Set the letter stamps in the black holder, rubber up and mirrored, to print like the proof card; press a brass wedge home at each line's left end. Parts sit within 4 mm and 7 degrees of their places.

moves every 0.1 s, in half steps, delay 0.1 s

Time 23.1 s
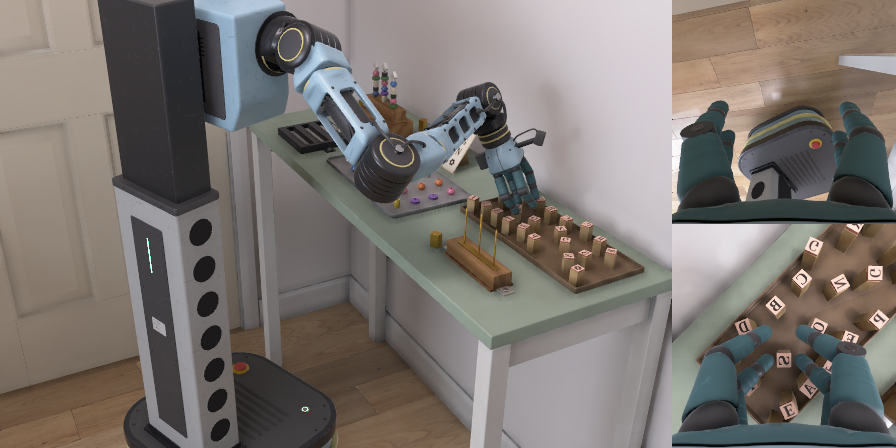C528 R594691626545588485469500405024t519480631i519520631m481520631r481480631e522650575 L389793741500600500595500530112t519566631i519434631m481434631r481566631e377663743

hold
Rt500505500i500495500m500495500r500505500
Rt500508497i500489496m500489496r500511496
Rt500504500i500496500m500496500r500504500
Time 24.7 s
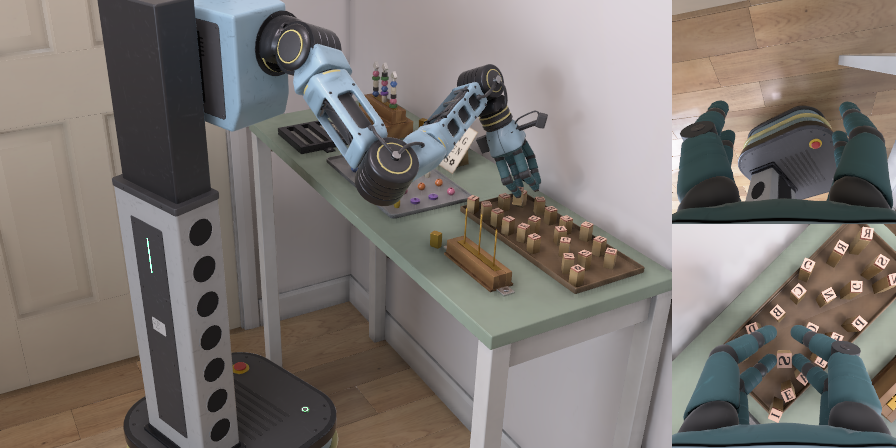C528 R594682626545588485469500405014t519485631i519515631m481516632r481484631e522653577 L389793741500600500595500530112t519566631i519434631m481434631r481566631e377663743

Rm500498499
hold
Rr500502499
Rm500498499
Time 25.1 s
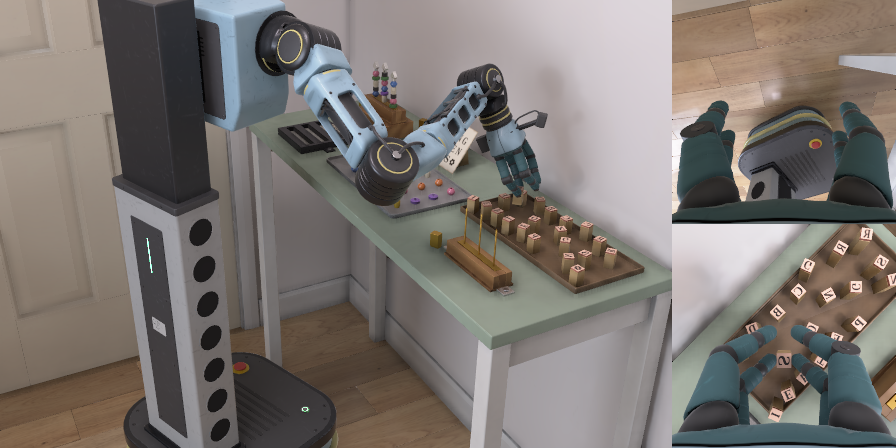C528 R594682626545588485469500405014t519485631i519515631m481516632r481484632e522653577 L389793741500600500595500530112t519566631i519434631m481434631r481566631e377663743

Rm500497499r500503499
hold
Rr500503499
hold
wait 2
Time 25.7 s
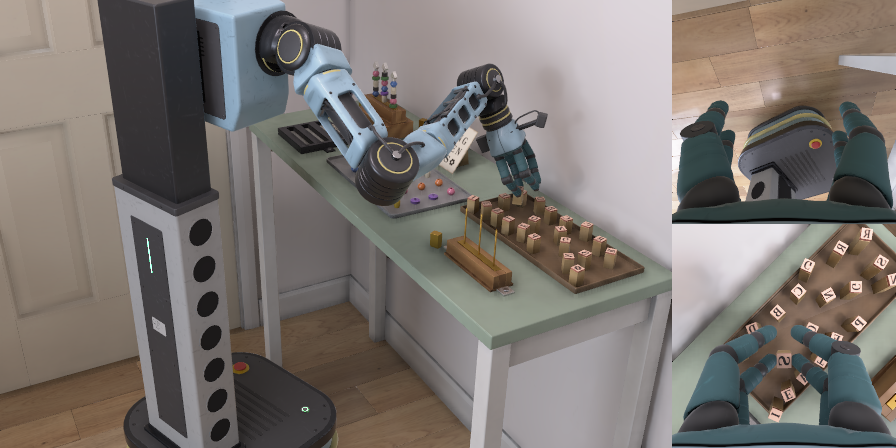C528 R594682626545588485469500405014t519485631i519515631m481516631r481484631e522653577 L389793741500600500595500530112t519566631i519434631m481434631r481566631e377663743

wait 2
R496478509500496500500
R491460525500488500500m500496498r500503498
R479452561500470500500
R466460599500452500500e538476512
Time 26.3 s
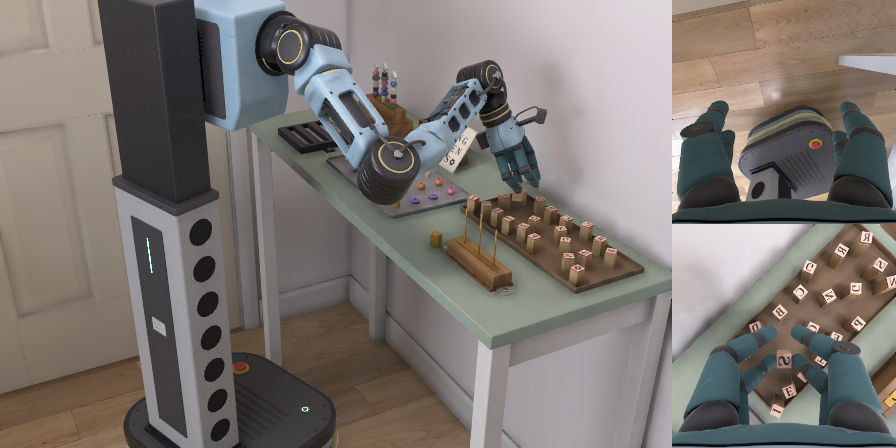C528 R593679628545588486471500404014t519485631i519515631m481516631r481485631e523652578 L389793741500600500595500530112t519566631i519434631m481434631r481566631e377663743

R451474631500436500500r500504499e546472516
R439486649500428500500m500497499e552470524
R429496657502422500500e552476534
R421498657502420500500
